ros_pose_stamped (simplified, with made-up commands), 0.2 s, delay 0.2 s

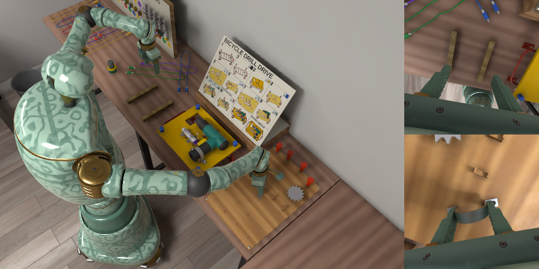R 644 -342 30, 16 -14 -98, -66 -75 0, 51. L 406 301 226, 1 0 -100, 27 -96 0, 72. Base. Camera 161 -829 1349, 22 52 -83, 92 -40 0
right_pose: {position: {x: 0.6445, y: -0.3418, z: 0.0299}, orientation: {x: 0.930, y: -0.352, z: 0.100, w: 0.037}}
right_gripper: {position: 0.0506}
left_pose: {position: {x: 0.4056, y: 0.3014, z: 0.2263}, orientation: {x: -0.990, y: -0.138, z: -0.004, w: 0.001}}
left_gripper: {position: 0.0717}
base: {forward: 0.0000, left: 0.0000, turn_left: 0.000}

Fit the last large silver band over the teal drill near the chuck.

right_pose: {position: {x: 0.6438, y: -0.3395, z: 0.1070}, orientation: {x: 0.918, y: -0.382, z: 0.098, w: 0.040}}
right_gripper: {position: 0.0426}
left_pose: {position: {x: 0.4054, y: 0.3013, z: 0.2265}, orientation: {x: -0.990, y: -0.138, z: -0.004, w: 0.001}}
base: {forward: 0.0001, left: 0.0000, turn_left: 0.000}
